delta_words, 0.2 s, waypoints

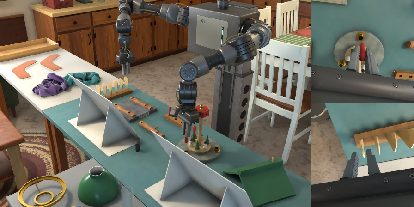R -186 773 1903, 0 100 0, -77 0 -64, 20. L 130 786 1227, 0 100 0, -53 0 85, 13. Base. Camera 912, 0 46 89, 100 1 0

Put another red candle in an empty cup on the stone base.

R right 0 L right 3 down 37 near 6 ccw 3 close 13 B500500501
